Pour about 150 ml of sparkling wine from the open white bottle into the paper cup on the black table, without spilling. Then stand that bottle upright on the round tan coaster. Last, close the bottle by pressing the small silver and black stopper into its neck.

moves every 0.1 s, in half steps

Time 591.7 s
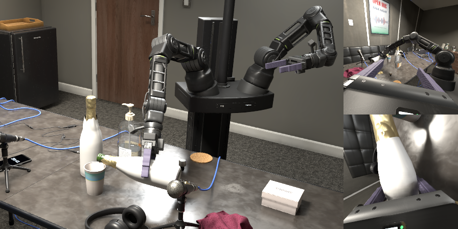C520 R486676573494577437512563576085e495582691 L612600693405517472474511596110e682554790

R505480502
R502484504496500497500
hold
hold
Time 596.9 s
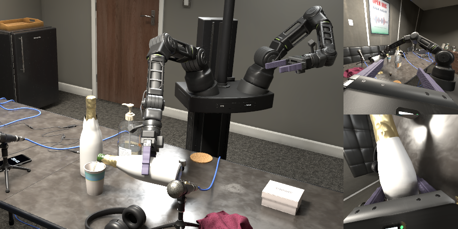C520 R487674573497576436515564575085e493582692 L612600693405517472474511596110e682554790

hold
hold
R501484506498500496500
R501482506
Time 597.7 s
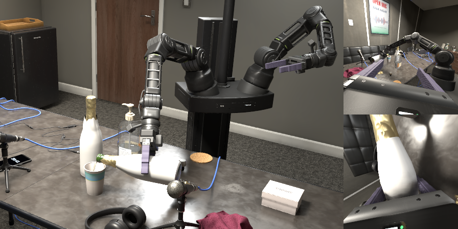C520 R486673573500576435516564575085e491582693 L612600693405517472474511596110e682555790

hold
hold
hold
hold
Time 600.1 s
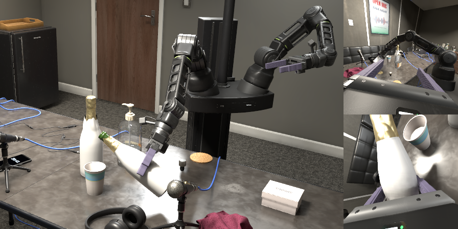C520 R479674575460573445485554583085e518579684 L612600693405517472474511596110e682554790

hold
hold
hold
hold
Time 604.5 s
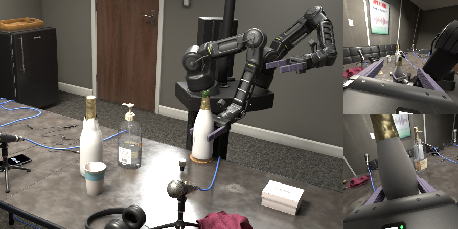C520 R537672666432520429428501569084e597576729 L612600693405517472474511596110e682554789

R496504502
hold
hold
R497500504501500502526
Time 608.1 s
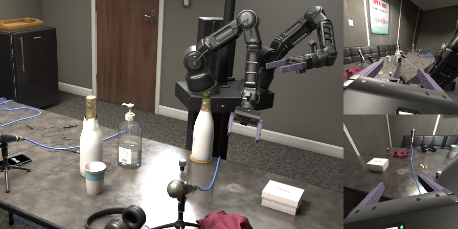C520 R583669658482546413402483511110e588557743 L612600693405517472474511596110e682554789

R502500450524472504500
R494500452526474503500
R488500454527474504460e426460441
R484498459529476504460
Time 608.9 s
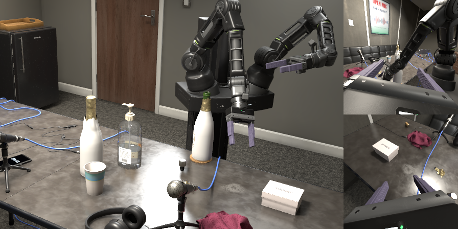C520 R578669639506579439407481467078e561543723 L612600693405517472474511596110e682555789

R473498473534482501500
R472498476534482501500e483508471
R470498477533484499500e501516470
R474496479533484499500e501524462
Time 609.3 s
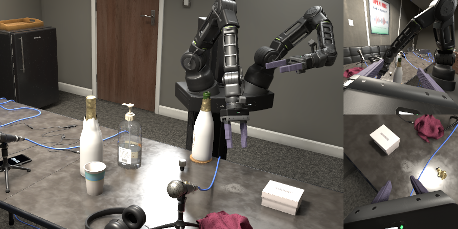C520 R572669633512592462413491452062e557545717 L612600693405517472474511596110e682554789

R472496480534482496500e492528453
R466496481534484496500e487534444
R461496479534484496500
R445494479533488499500e488552437
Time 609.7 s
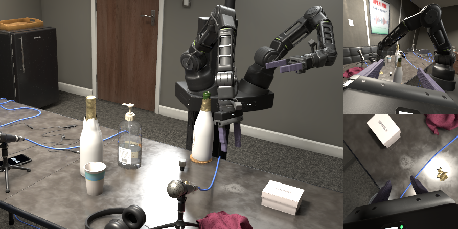C520 R565668628517598488420506440062e555552705 L612600693405517472474511596110e682554789

R426492477529492499500e487556439
R411492480518492500500
R400492488506488499500
R398496506494482496500
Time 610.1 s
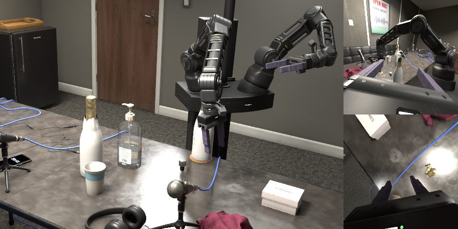C520 R546667624517599504425515436062e549561695 L612600693405517472474511596110e682554789

R404500523484476495500
R422502537479474493500
R437504547478474491500
R440510555475474490500
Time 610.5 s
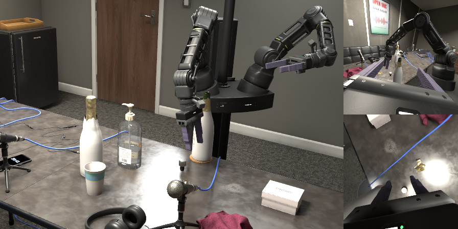C520 R528668631522597493439509421062e534552701 L612600693405517472474511596110e682554789

R441518556477474489500
R447532551483482493500
R458542541489488496500
R476538523495494498500
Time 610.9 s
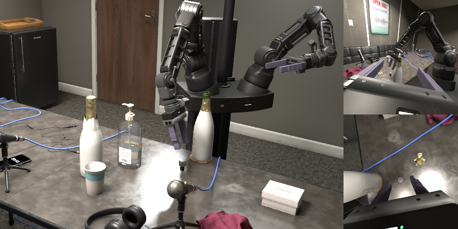C520 R517675642530594484451500413062e520548706 L612600693405517472474511596110e682554789

R491528509
R498516505
hold
hold
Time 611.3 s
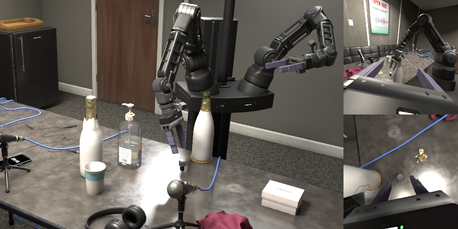C520 R516679643530594483452500412062e518550704 L612600693405517472474511596110e682554789

hold
R500498500
hold
R502498499
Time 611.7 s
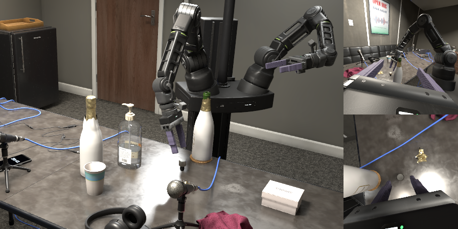C520 R516679643530594483452500412062e518550704 L612600693405517472474511596110e682554789

hold
hold
R499498503
hold
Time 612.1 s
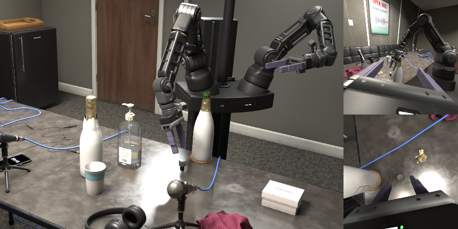C520 R516679643530594483452500412062e519550704 L612600693405517472474511596110e682554789

R501500502500500500488
R503508501
R506518499
R510534497
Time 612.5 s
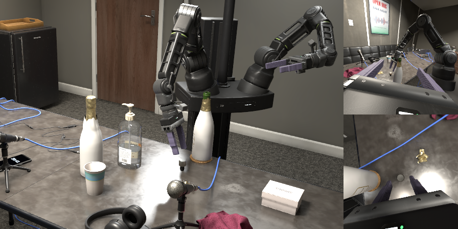C520 R517681642530594484452500412054e519551703 L612600693405517472474511596110e682554789

R512546496
R510546497
R506540499
R503530501
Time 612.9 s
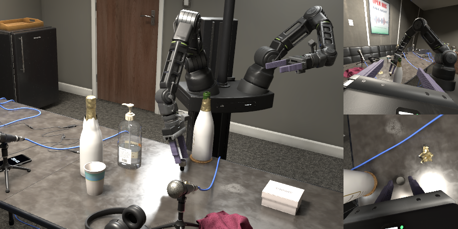C520 R519691641530594484452500412050e519557697 L612600693405517472474511596110e682554789

R500522500
R500510500
R501502502
hold
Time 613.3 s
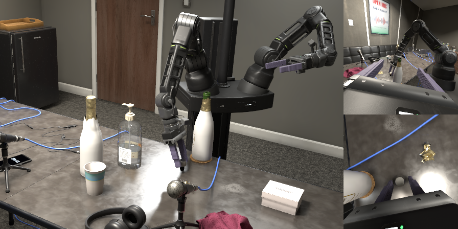C520 R519694641530594484452500412050e518559695 L612600693405517472474511596110e682554789

R501498502500500500460
R498498501500500500460
R498500501500500500460
hold
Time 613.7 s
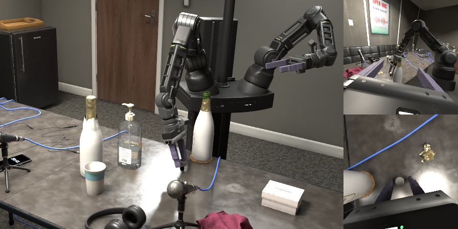C520 R519694641530594484452500412050e518559695 L612600693405517472474511596110e682554789

R501498502
R501498502500500500460
R499498503500500500467
hold
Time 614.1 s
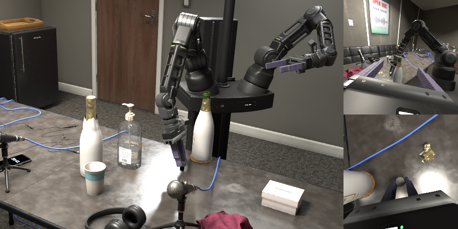C520 R519694641530594484452500412029e518559695 L612600693405517472474511596110e682554789

hold
hold
hold
hold
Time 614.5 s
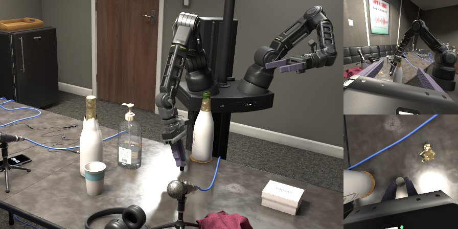C520 R519694641530594484452500412029e518559695 L612600693405517472474511596110e682554789

hold
hold
hold
hold
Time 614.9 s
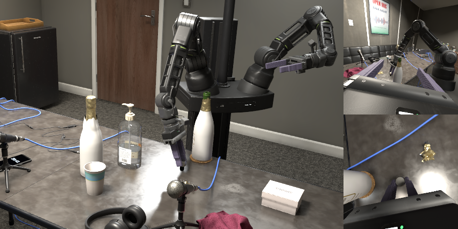C520 R519694641530594484452500412029e518559695 L612600693405517472474511596110e682554789

hold
hold
hold
hold
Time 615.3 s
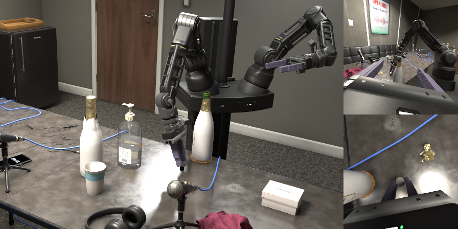C520 R519694641530594484452500412029e518559695 L612600693405517472474511596110e682554789

R501486502
R501470502
R499446503
R499424503500502500500
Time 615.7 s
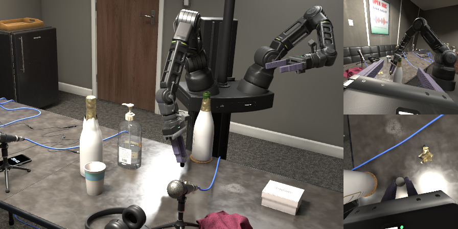C520 R519688641530594483452500412029e519555699 L612600693405517472474511596110e682554789

R501406502500504500500
R500396500500506500500
R498392501502508499500
R498392501502510499500e509458563
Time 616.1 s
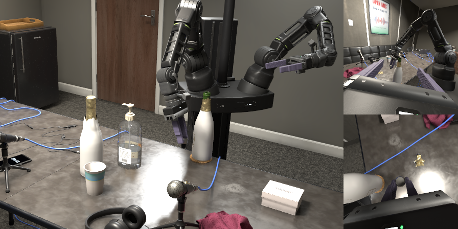C520 R519666641529594481448499415029e520544712 L612600693405517472474511596110e682555789

R501392502500510500500e521464559
R502392504500508500500e528468555
R504392509503508501500e533472553
R505394515503510501500e547478550
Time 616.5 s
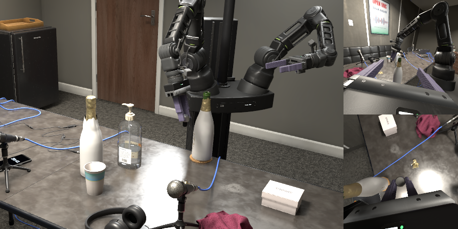C520 R519642642528594480442499419029e525536725 L612600693405517472474511596110e682555789

R511398526502510499500e571482547
R519400538500508500500e584486552
R527410554500508500500e583490563
R533426571502508499500
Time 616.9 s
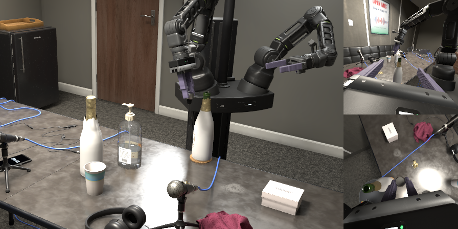C520 R523621650526594477436499423029e542533738 L612600693405517472474511596110e682555789

R538448584502510499500
R541468591502510499500e569510588
R541484587e555516587
R534498577502502499500e549520571
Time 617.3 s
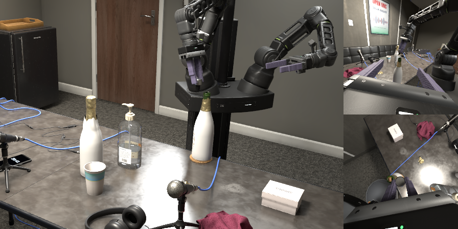C520 R532613669525594475431499428029e557535757 L612600693405517472474511596110e682555789

R523502555e536518549
R514502533e522512529
R505502515e511506513
Re504502504
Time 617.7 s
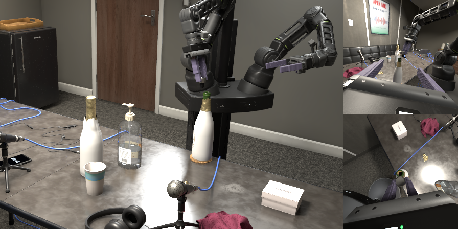C520 R536614677525594476431500428029e562538764 L612600693405517472474511596110e682555789

hold
hold
hold
R504500496
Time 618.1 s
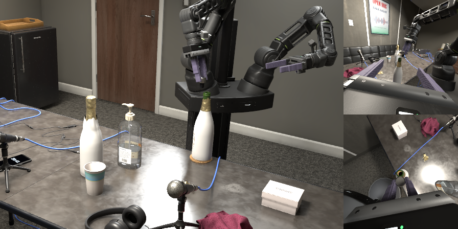C520 R536614677525594476431500428029e562538764 L612600693405517472474511596110e682555789

R511500490
R518500482
R524502477
R518510482
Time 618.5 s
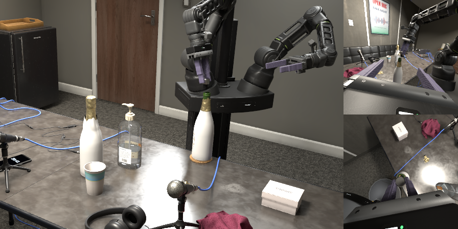C520 R540614673525594476431500428029e563538762 L612600693405517472474511596110e682555789

R509516491498502501500
R504516498
R498516501
R496514502
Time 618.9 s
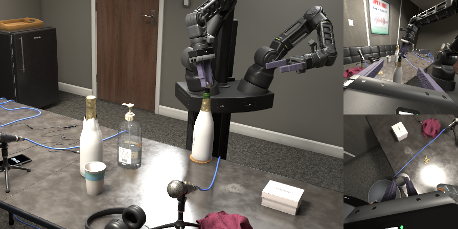C520 R542618672524594476430499429029e563538762 L612600693405517472474511596110e682555789

R498512501
hold
hold
hold
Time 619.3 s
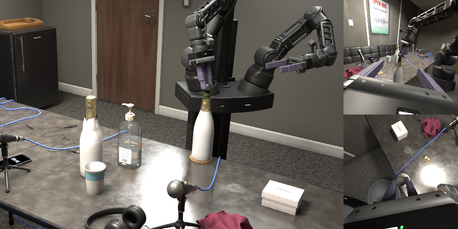C520 R542620671524594476430499429029e563538761 L612600693405517472474511596110e682555789

R498510501
R498518501
R498516501
R498510501500500500511e490494498
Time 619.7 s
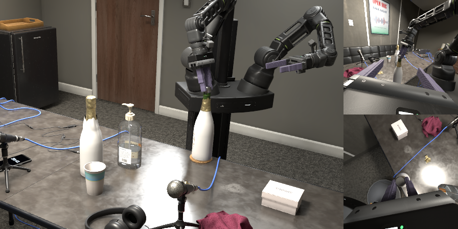C520 R542623671524594476430499428029e563538760 L612600693405517472474511596110e682555789

Re491496500
hold
hold
hold
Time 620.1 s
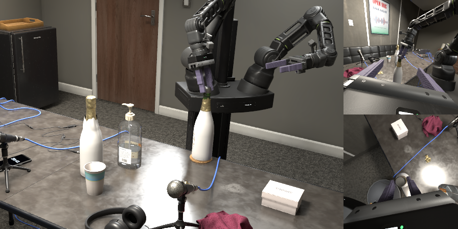C520 R542623671524594476430500428040e562537761 L612600693405517472474511596110e682555789

R499492503
R498484501
R501472497
R504464494
